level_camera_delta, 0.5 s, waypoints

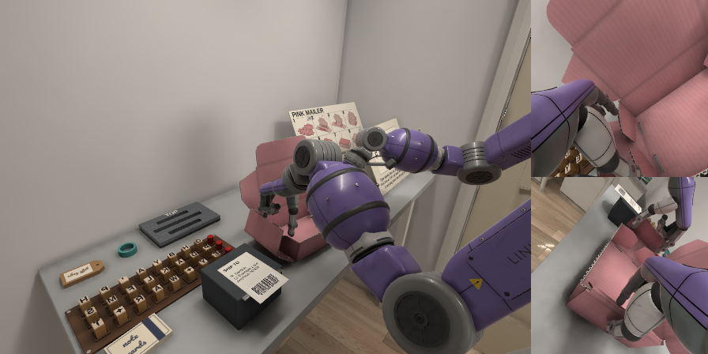R 196 399 701, -11 98 13, -80 -1 -60, 15, tips 15 26 124, 15 68 126, 6 44 74, -10 41 66. L 32 363 575, -6 100 -3, 62 2 -78, 55, tips 15 1 124, 15 -94 125, 6 -44 74, -10 -41 66. Base. Camera 449, 0 39 92, 100 -1 0

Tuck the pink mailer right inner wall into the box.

R500501500500500500497t501502500i501498499m500499500r500500500 L497511502500501498499t500500500i500500500m500500500r500500500
